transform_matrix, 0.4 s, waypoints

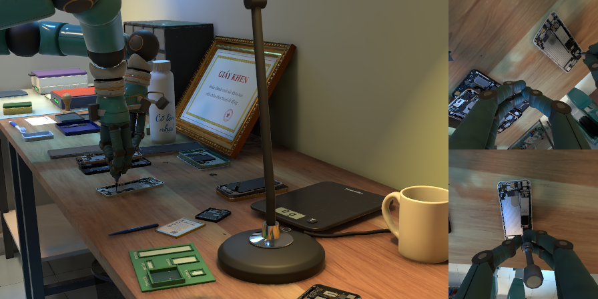R 503 -83 57, 1 0 -100, 15 -99 0, 3, tips 0 -9 145, 12 9 146, -12 13 145. L 562 49 56, -29 -12 -95, -70 -65 29, 0, tips 0 6 145, 12 -4 146, -12 -3 146. Base. Camera 172 -1256 391, 43 87 -25, 90 -45 -2
right matrix: 0.988 0.154 0.007 0.503 0.154 -0.988 -0.003 -0.083 0.006 0.004 -1.000 0.057; gripper: 0.003; thumb: 0.000 -0.009 0.145; index: 0.012 0.009 0.146; middle: -0.012 0.013 0.145
left matrix: 0.656 -0.699 -0.286 0.562 -0.747 -0.654 -0.116 0.049 -0.106 0.290 -0.951 0.056; gripper: 0.000; thumb: 0.000 0.006 0.145; index: 0.012 -0.004 0.146; middle: -0.012 -0.003 0.146
base: 0.000 0.000 0.000

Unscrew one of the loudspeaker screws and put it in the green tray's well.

right matrix: 0.988 0.155 0.003 0.503 0.155 -0.988 -0.004 -0.083 0.003 0.005 -1.000 0.057; gripper: 0.000; thumb: 0.000 0.005 0.138; index: 0.012 0.003 0.144; middle: -0.012 -0.005 0.137
left matrix: 0.658 -0.697 -0.285 0.563 -0.746 -0.654 -0.124 0.048 -0.100 0.294 -0.951 0.056; thumb: 0.000 0.004 0.144; index: 0.012 -0.002 0.145; middle: -0.012 -0.002 0.146
base: 0.001 0.000 0.000
